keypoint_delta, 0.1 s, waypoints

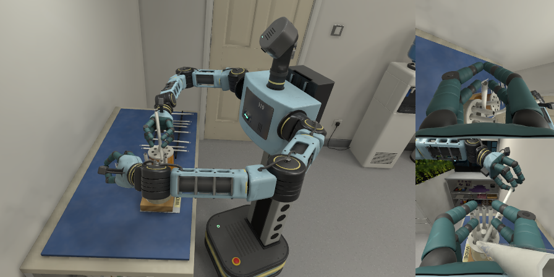R -136 525 702, 0 17 -99, -100 -3 0, 23, tips 19 -20 131, 19 19 131, -19 20 131, -19 -20 131. L -238 512 555, -68 38 63, 14 -77 62, 0, tips 19 4 131, 19 -9 131, -19 -13 131, -19 13 131. Base. Camera 795, 4 58 81, 100 -7 0

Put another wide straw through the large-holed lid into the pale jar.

R498490504503539512512539509t500500500i500500500m500500500r500500500 L500500500t500498499i500503499m500504498r500497498 B500501500
